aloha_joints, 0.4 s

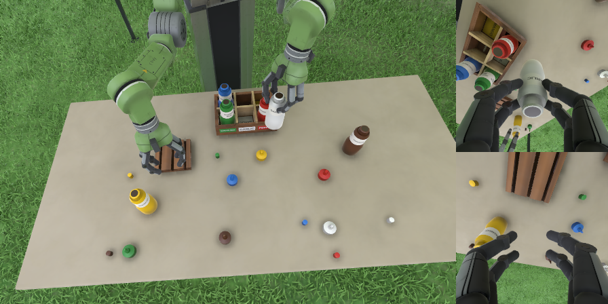R joints 25 -8 43 74 146 120 23, 506 -363 929, 24 2 -97, -5 100 1, 47, tips 19 -31 147, 18 32 147, -18 32 147, -18 -31 146. L joints -22 -10 48 83 134 144 -10, 462 0 999, 9 -22 -97, 93 36 1, 29, tips 19 23 146, 18 -22 146, -18 -22 146, -18 24 146. Torso joints 806. Base. Camera 883 -261 1595, -46 10 -88, 32 95 -5
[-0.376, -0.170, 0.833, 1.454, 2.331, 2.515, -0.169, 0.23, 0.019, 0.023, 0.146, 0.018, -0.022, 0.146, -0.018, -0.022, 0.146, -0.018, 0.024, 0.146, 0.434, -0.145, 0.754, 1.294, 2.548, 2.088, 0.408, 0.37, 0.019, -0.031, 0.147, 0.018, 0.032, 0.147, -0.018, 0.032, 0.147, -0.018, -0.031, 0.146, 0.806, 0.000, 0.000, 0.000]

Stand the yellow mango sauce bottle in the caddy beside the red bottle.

[-0.543, -0.209, 0.783, 1.477, 2.408, 2.446, -0.241, 0.11, 0.019, 0.010, 0.142, 0.019, -0.002, 0.139, -0.017, -0.003, 0.140, -0.017, 0.002, 0.138, 0.566, 0.135, 0.607, 1.085, 2.594, 1.949, 0.582, 0.38, 0.019, -0.031, 0.146, 0.018, 0.032, 0.147, -0.018, 0.032, 0.147, -0.018, -0.031, 0.146, 0.806, 0.000, 0.000, 0.000]
